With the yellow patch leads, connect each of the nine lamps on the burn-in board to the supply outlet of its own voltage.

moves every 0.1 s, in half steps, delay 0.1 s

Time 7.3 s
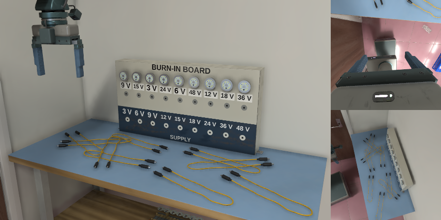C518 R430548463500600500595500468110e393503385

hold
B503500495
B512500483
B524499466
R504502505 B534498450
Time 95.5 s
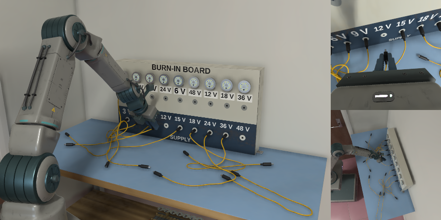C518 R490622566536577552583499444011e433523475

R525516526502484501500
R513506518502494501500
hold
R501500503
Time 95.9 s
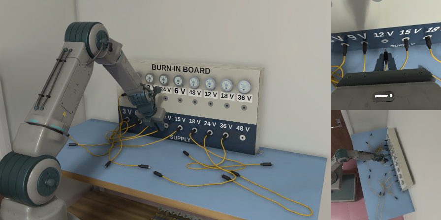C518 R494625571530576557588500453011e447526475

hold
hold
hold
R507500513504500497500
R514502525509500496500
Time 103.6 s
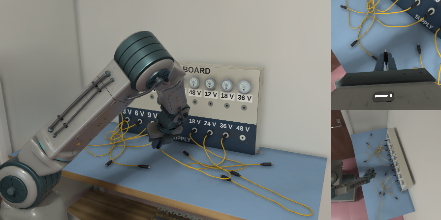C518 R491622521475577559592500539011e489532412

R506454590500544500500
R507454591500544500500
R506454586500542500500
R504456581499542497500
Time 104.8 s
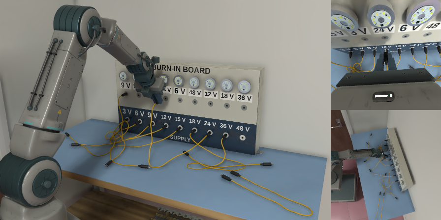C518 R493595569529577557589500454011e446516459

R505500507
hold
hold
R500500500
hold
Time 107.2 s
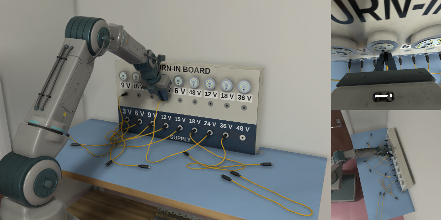C518 R499595579530577556588500453011e450523469

hold
R499498497
hold
R499498497500500500515
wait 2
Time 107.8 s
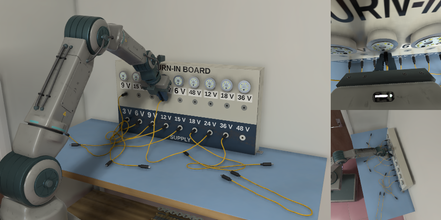C518 R499595579531576557588500453023e449523469

hold
R499496497
R491478482
R484462461500498500500
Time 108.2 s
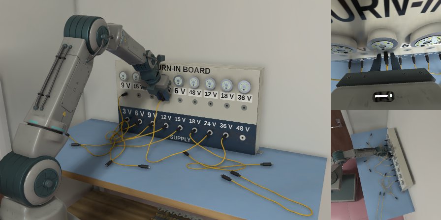C518 R498595578531576557588500453026e449522468

R491470430500490500500
R504492408499482502500
R516510398499476502500
R522520399500472500500e531478417
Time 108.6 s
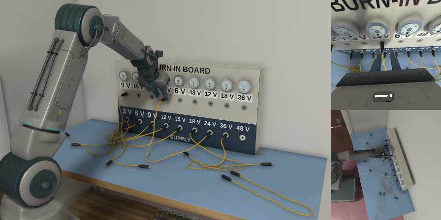C518 R497590565527576559591500459026e449515455

R530528401500470500500e533488427
R536532404499468502500e539498432
R545536411499468502500e553508440
R553536417502466501500e568520442
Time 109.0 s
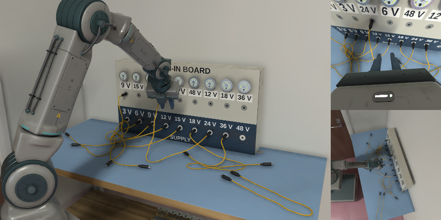C518 R503596543513577563598500480026e456512438

R564538427502464501500e581534447
R574538439500462500500
R582538450500462500500
R587538457500462500500
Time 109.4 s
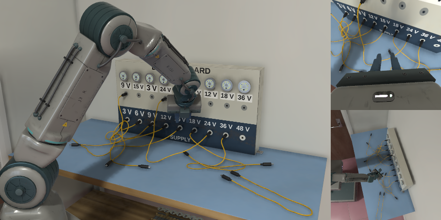C518 R516604527496576565600500507026e472518427

R588538460500462500500
R589538458500464500500
R585538452500464500500
R580538444500464500500
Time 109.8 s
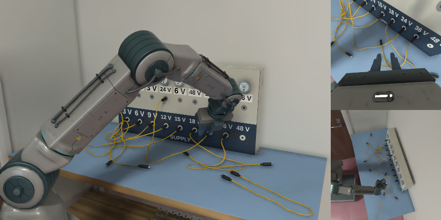C518 R536612517477576561594500535026e492535424

R575542437498466499500
R567544435498468499500
R550546447500476500500
R532544464500484500500
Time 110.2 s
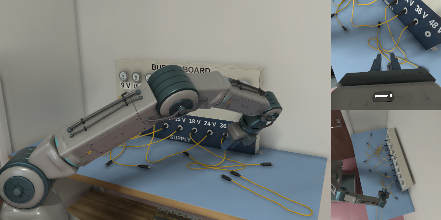C518 R552621504462577552581500559026e505554425

R514530480500492500500
R505516496
R500506500
hold
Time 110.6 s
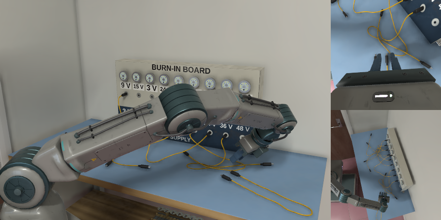C518 R557628499458576549576500565026e509562426

R500500500
hold
hold
R500516500500502500500
R500534500500504500500
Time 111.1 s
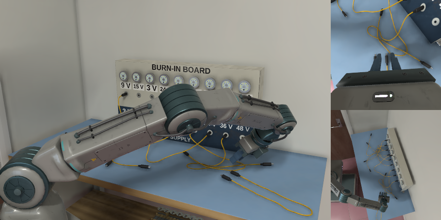C518 R557628499458576549577500564026e509562426

R500546500
R497548501500502500500
R499540502
R500526500
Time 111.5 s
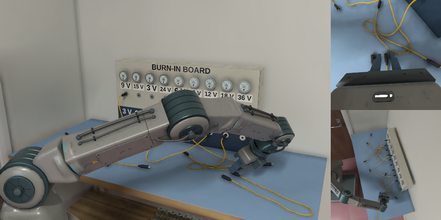C518 R556638499459576550578500563026e510565425

R500512500
hold
R500500500
R500500500500500500474
hold
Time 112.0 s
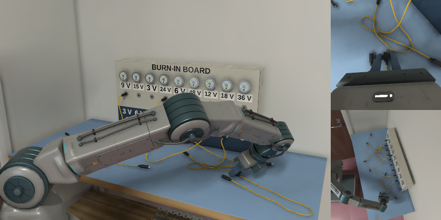C518 R556640499459576550578500563026e510567425

hold
hold
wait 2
R501474503500504500500
R502450505500508500500
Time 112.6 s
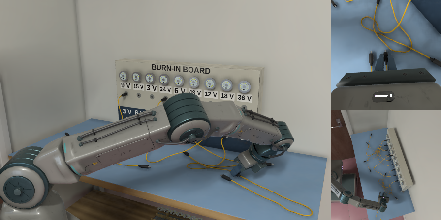C518 R557640499459576550578500563011e511567425

R504448518500520500500
R509462531500534500500
R512476538500540500500
R514484539500540500500
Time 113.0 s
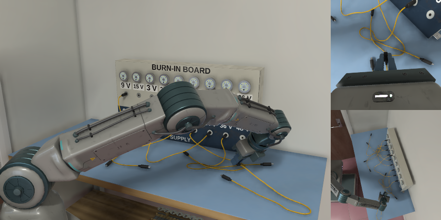C518 R558631503468577556587500550011e507559424

R515490541500540500500
R516492544500540500500
R516494544500540500500
R516496544501540498500
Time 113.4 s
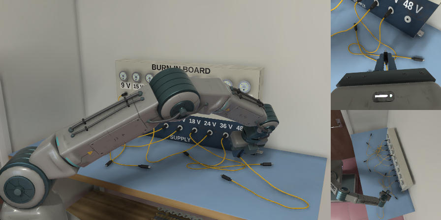C518 R561628512486576563598501521011e504552426

R513496540501540498500
R509496536500540500500
R507496530498540499500
R502494526500540500500
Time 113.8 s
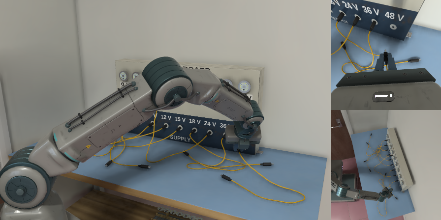C518 R564628521506576564600500491011e500547432

R502492523500540500500
R503492521498538499500
R508494529498530499500
R512496533500520500500
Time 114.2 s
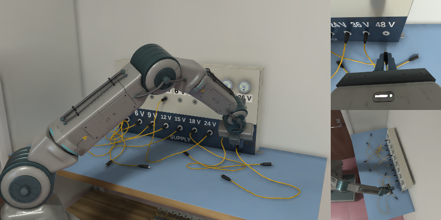C518 R565626526525576560592500462011e493540440

R511498526500510500500
R506498514
hold
hold
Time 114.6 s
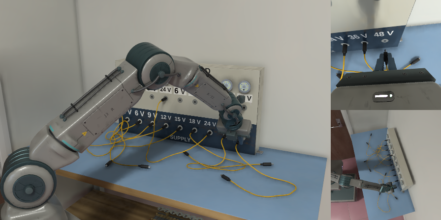C518 R567625532530576557588500453011e490540448

hold
R500500500
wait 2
R506500514
R513500527
R514502530
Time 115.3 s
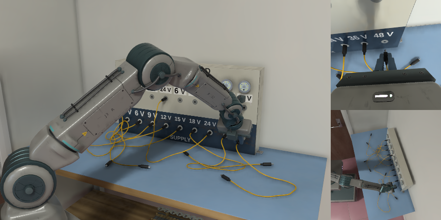C518 R568625533530576557588500453011e491541449

R513500522501500498500
R511500519
R510500516
R505500512
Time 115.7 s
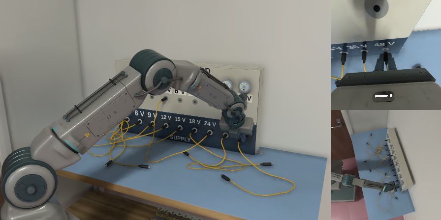C518 R570625538530576557589500453011e492545453

R504500509
hold
hold
R508500515
R512500524
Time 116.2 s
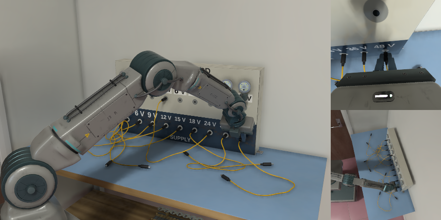C518 R571625539530577557589500454011e492546454

hold
hold
R504500506
R499500497
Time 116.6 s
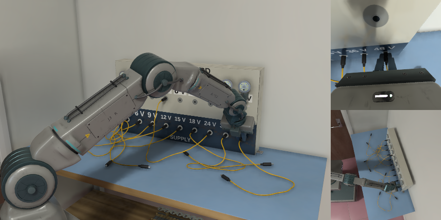C518 R571625540529577556589500454011e492548456

hold
hold
R498500499
hold
R498500499500498500518
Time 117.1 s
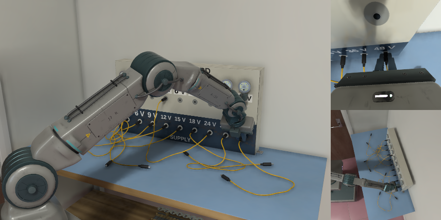C518 R571625540531576557588500453011e492546455

hold
hold
hold
R497496496
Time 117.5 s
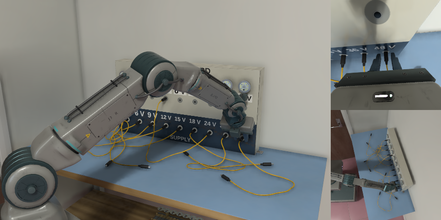C518 R571626540530576558589500454029e492546454

R491476482
R486456466500504500500
R495458453499516502500
R511476447499530502500
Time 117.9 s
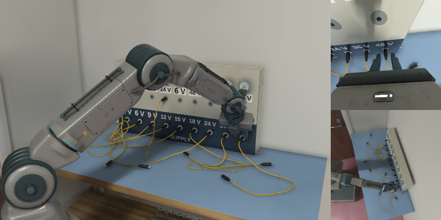C518 R569619535532576557587500451029e490541451

R520494447500536500500
R522502448500538500500
R518508446500538500500
R517512446497538501500
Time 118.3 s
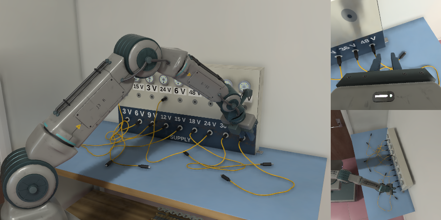C518 R573618523546576546571500430029e483534452

R516512447497538501500
R520510456498538499500
R526508471500538500500
R534508486500538500500
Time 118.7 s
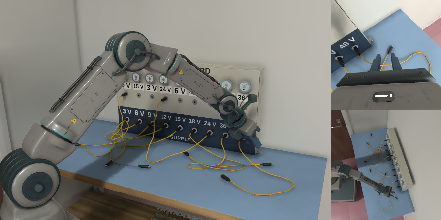C518 R578620512556576531548500412029e476533460

R542508501498538499500
R545510514498536499500
R539520520498530499500
R529528517498522499500
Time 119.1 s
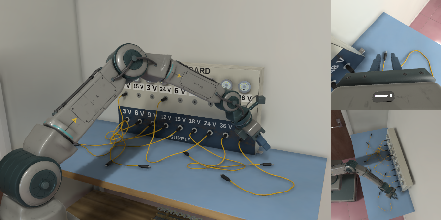C518 R587622514563577515522500403029e473543476

R517526511500512500500
R504516505
hold
R500502500
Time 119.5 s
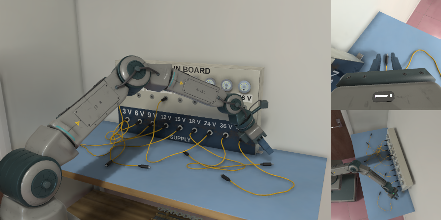C518 R590627516563577510515500401029e474553482

R500502500
hold
hold
hold
hold
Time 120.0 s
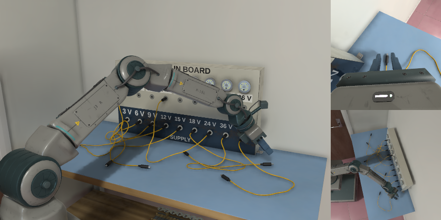C518 R589627516564577510515500401029e474553482

R500516500
R500534500
R501546498
R499548497
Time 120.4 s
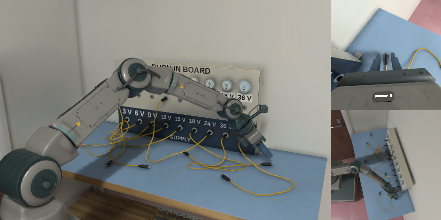C518 R590632516563577510515500401029e475555483

R498540499
R500526500
R500514500
hold
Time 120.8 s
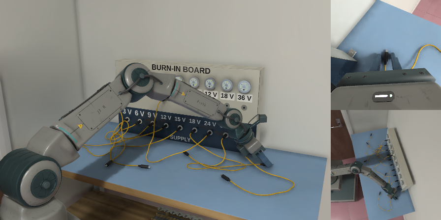C518 R589639515564577510515500401029e476558484

hold
R500500500500500500471
hold
hold
hold
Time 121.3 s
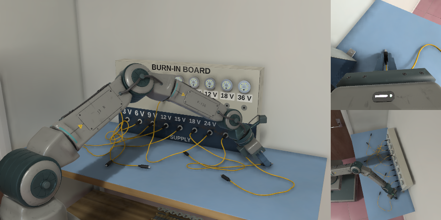C518 R589640515564577510515500401010e477559484

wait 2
R497470501500496500500
R493442501500492500500
R481434497500482500500
R469442500499470502500
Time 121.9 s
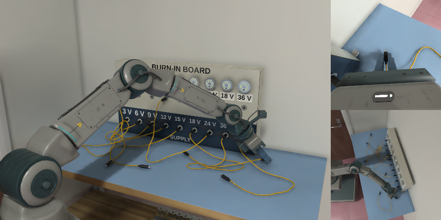C518 R589633516564576512518500402011e475554482

R466446505499464502500
R467452512502462501500
R471456521502462501500
R473452527500462500500
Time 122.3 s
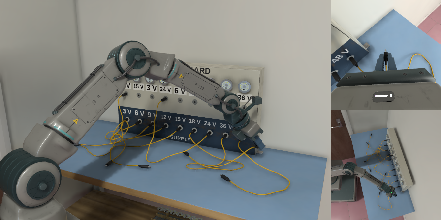C518 R582622517558577527542500409011e476539468

R474448534500462500500
R476448535502464501500
R473446531502464501500
R467444526500462500500
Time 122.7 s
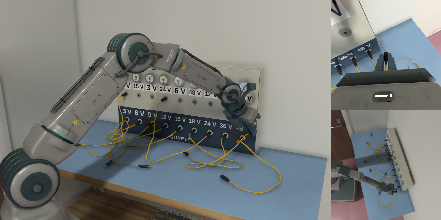C518 R576611523549577542565500424011e478533457

R461444516500462500500e499480463
R461446511502464501500
R473458518501472503500
R490470524499482502500
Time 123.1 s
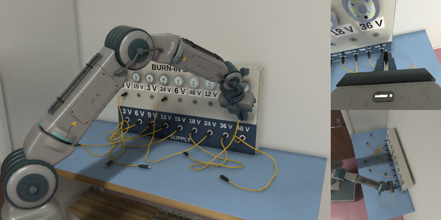C518 R568599528535576554584500446011e478529448

R500488522500490500500
R502496514
R504500506
hold
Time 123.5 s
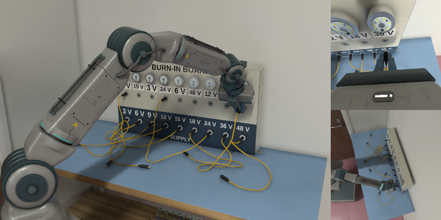C518 R566595532530577557589500454011e480530449

hold
hold
hold
R505500512503500499500
R513500522504500497500
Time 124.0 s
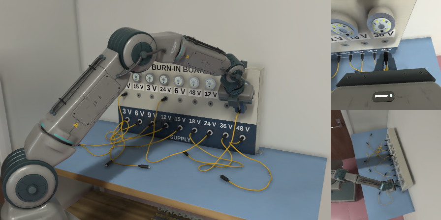C518 R567595532530576557589500453011e480530449

R514500525
R511500522
R511500519
R509500518
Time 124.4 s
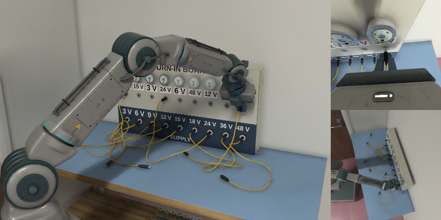C518 R569595537531575558589500454011e482534452

R505500512
hold
R504500505503502499500
hold
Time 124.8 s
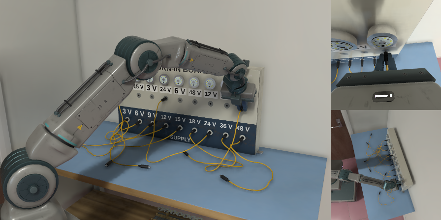C518 R570595539530576558589500454011e483536454

hold
hold
R509500513
R513500522
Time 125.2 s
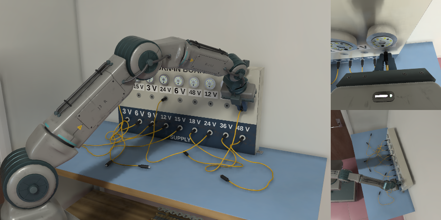C518 R570595539530576558588500453011e483536454

R513500522
R509500513
R504500505
R501500498
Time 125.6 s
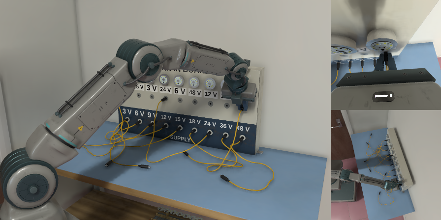C518 R571595540530576557588501453011e484538456

R500500496
R499500497501500498500
hold
hold
